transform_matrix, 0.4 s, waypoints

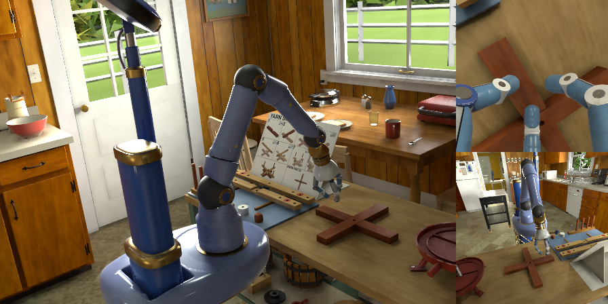R 538 -10 890, 33 3 -94, 53 -83 16, 33, tips 0 -24 147, 21 12 147, -22 13 147. Base. Camera -651 -1132 1617, 53 79 -31, 80 -59 -11
matrix: 0.781 0.528 0.332 0.538 0.552 -0.833 0.026 -0.010 0.291 0.163 -0.943 0.890; gripper: 0.033; thumb: 0.000 -0.024 0.147; index: 0.021 0.012 0.147; middle: -0.022 0.013 0.147
base: 0.000 0.000 0.000

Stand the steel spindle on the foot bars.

matrix: 0.762 0.611 0.216 0.460 0.618 -0.785 0.039 0.110 0.194 0.104 -0.976 0.908; gripper: 0.026; thumb: 0.000 -0.021 0.147; index: 0.018 0.011 0.147; middle: -0.018 0.011 0.147
